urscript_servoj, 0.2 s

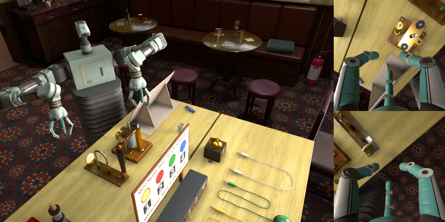R joints 95 61 -80 125 -138 116 -25, 465 -299 210, 33 -6 -94, -62 -77 -16, 53, tips 0 -34 146, 30 17 147, -30 17 146. L joints 122 29 -108 95 -103 95 -55, 548 133 299, 24 -1 -97, 2 -100 2, 55, tips 0 35 147, 31 -18 146, -30 -18 146. Torso joints 317. Base. Camera 1636 -290 1085, -71 38 -59, 49 87 -3
servoj([1.6514, 1.0579, -1.4040, 2.1884, -2.4126, 2.0318, -0.4385]) # right
rq_move(160) # right
set_thumb([0.000, -0.034, 0.146]) # right
set_index([0.030, 0.017, 0.147]) # right
set_middle([-0.030, 0.017, 0.146]) # right
servoj([2.1343, 0.4998, -1.8851, 1.6502, -1.7946, 1.6620, -0.9643]) # left
rq_move(157) # left
set_thumb([0.000, 0.035, 0.147]) # left
set_index([0.031, -0.018, 0.146]) # left
set_middle([-0.030, -0.018, 0.146]) # left
set_torso([0.317])
set_base([0.000, 0.000, 0.0000])

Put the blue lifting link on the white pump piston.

rq_move(159) # right
servoj([2.1778, 0.7463, -1.9343, 1.9021, -1.9062, 1.6135, -0.9102]) # left
rq_move(156) # left
set_index([0.031, -0.019, 0.146]) # left
set_base([0.000, 0.000, -0.0001])
